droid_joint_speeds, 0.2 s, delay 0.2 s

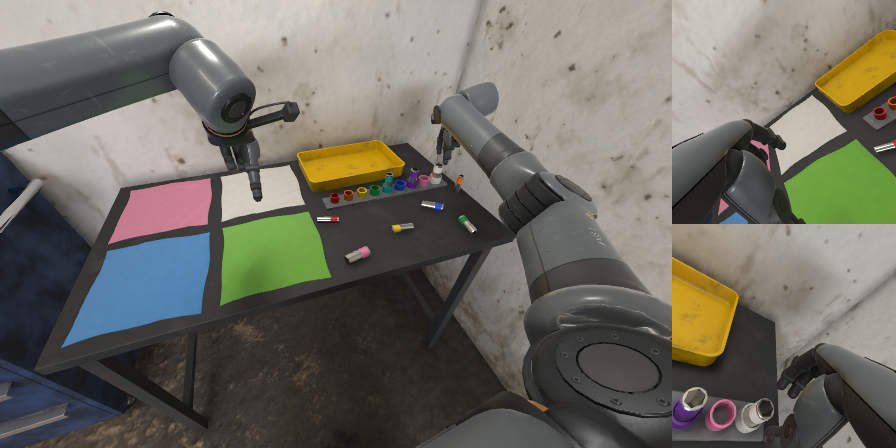R joints 57 61 -34 43 53 -61 20, 693 -636 914, -1 -5 -100, 86 -51 1, 44, tips 16 16 123, 26 77 125, 6 77 125, -13 40 66. L joints 103 41 -77 80 -105 78 -116, 605 -48 1024, 0 0 -100, -100 0 0, 71, tips 17 13 122, 29 -105 124, 6 -44 75, -13 -40 67. Torso joints 551. Base. Camera 127 -32 1311, 68 -28 -68, -38 -92 0

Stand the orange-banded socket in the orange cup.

[-0.46, 0.32, 0.28, 0.39, 0.29, 0.05, -0.09, 0.54, 0.000, 0.000, 0.000, 0.000, 0.000, 0.000, 0.000, 0.000, 0.000, 0.000, 0.000, 0.000, 0.00, 0.00, 0.00, 0.00, 0.00, 0.00, 0.00, 0.26, 0.000, 0.000, 0.000, 0.000, 0.000, 0.000, 0.000, 0.000, 0.000, 0.000, 0.000, 0.000, 0.001, 0.000, 0.000, 0.00]
